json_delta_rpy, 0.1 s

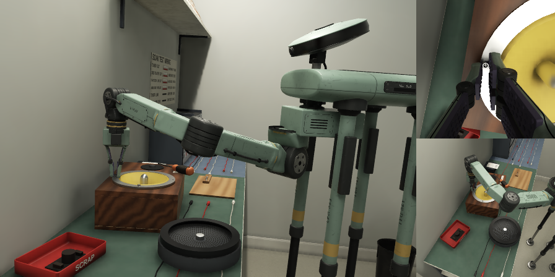R 787 -63 152, 0 -1 -100, -99 -13 0, 8. Base. Camera 618 1108 462, -11 -98 -15, -99 10 7

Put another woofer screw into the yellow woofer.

{"arm": {"position": {"x": 1.0, "y": -0.2, "z": 0.0}, "rotation": {"roll": 0.0, "pitch": -0.2, "yaw": -11.9}, "grip": 0.04}}
